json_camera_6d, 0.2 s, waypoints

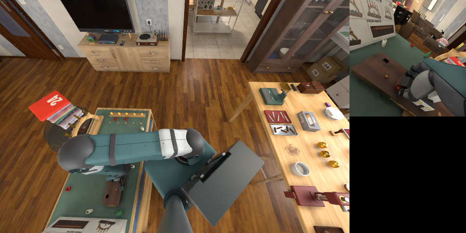R -385 422 781, 2 64 77, -100 -1 4, 25, tips 15 27 124, 24 67 125, 6 67 125. Base. Camera 1711, 0 -50 -87
{"arm": {"position": [-0.385, 0.422, 0.781], "rotation": [-0.032, 0.771, -0.636, -0.999, -0.011, 0.036], "gripper": 0.025, "thumb": [0.015, 0.027, 0.124], "index": [0.024, 0.067, 0.125], "middle": [0.006, 0.067, 0.125]}, "base": [0.000, 0.000, 0.000]}

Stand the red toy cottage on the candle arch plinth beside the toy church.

{"arm": {"position": [-0.385, 0.424, 0.785], "rotation": [-0.033, 0.772, -0.634, -0.999, -0.014, 0.036], "gripper": 0.011, "thumb": [0.016, 0.040, 0.121], "index": [0.023, 0.060, 0.124], "middle": [0.006, 0.061, 0.123]}, "base": [0.000, 0.000, 0.000]}
